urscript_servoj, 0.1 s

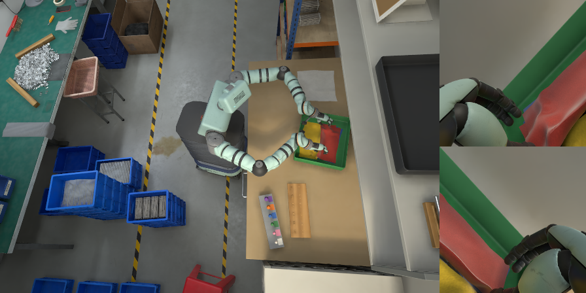R joints 112 49 -85 85 63 -71 98, 749 -86 60, 34 0 -94, 94 0 34, 32, tips 12 17 105, 17 62 106, 3 62 105. L joints 101 48 -68 85 60 -78 92, 749 100 61, 34 0 -94, -94 -1 -34, 32, tips 12 -17 104, 18 -62 105, 3 -62 105. Torso joints 95. Base. Camera 503 -727 1592, -22 32 -92, 95 28 -13
servoj([1.9607, 0.8500, -1.4908, 1.4753, 1.1059, -1.2307, 1.7185]) # right
rq_move(155) # right
set_thumb([0.012, 0.017, 0.105]) # right
set_index([0.017, 0.062, 0.106]) # right
set_middle([0.003, 0.062, 0.105]) # right
servoj([1.7671, 0.8419, -1.1919, 1.4883, 1.0481, -1.3684, 1.6024]) # left
rq_move(154) # left
set_thumb([0.012, -0.017, 0.104]) # left
set_index([0.018, -0.062, 0.105]) # left
set_middle([0.003, -0.062, 0.105]) # left
set_torso([0.095])
set_base([0.000, 0.000, 0.0000])

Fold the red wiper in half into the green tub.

servoj([1.9722, 0.8547, -1.4852, 1.4824, 1.1243, -1.2439, 1.7147]) # right
rq_move(134) # right
set_thumb([0.012, 0.014, 0.105]) # right
set_index([0.017, 0.065, 0.106]) # right
set_middle([0.003, 0.065, 0.105]) # right
servoj([1.7815, 0.8486, -1.1925, 1.4947, 1.0682, -1.3804, 1.6022]) # left
rq_move(131) # left
set_thumb([0.012, -0.014, 0.104]) # left
set_index([0.018, -0.066, 0.105]) # left
set_middle([0.003, -0.066, 0.105]) # left
set_base([0.000, 0.000, -0.0001])
